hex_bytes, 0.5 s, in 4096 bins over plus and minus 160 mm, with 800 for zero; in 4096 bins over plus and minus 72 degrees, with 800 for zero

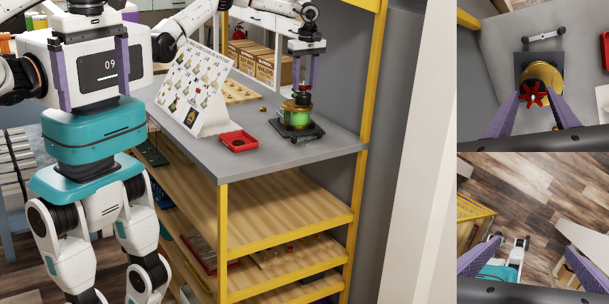R -264 337 976, 0 100 0, -67 0 -75, 128. L 274 563 1762, 0 100 0, -93 0 -38, 55. Base. Camera 727, 0 43 91, 100 -1 0

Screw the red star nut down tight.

8008008008008008000007FD806802802802E69A63800800800
